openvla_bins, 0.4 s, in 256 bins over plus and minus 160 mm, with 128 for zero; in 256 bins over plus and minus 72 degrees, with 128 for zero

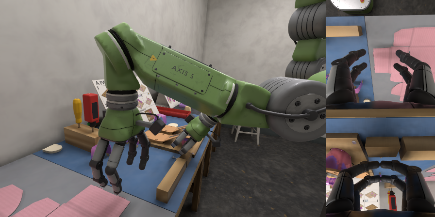R 52 146 616, -58 68 44, -40 23 -89, 0, tips 18 -9 130, 18 7 130, -18 7 130, -18 -7 130. L -85 139 364, -4 96 27, -45 22 -86, 68, tips 19 42 147, 18 -42 147, -18 -42 146, -18 42 147. Base. Camera 347, 4 -97 -26

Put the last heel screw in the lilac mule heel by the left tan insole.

111 137 135 111 134 86 28 128 125 129 128 132 129 128 132 129 128 124 129 128 128 128 128 128 128 137 128 128 128 128 128 128 128 128 128 128 128 128 128 128 128
